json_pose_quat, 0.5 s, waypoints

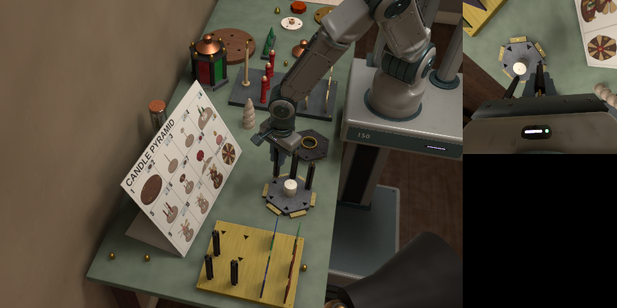R 293 -294 127, 0 0 -100, -50 -86 0, 16. Base. Camera 1154 -212 1145, -63 -16 -76, -24 97 0
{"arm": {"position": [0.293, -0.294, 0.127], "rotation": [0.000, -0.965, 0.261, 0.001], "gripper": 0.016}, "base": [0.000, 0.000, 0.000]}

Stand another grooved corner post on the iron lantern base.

{"arm": {"position": [0.294, -0.296, 0.103], "gripper": 0.000}}
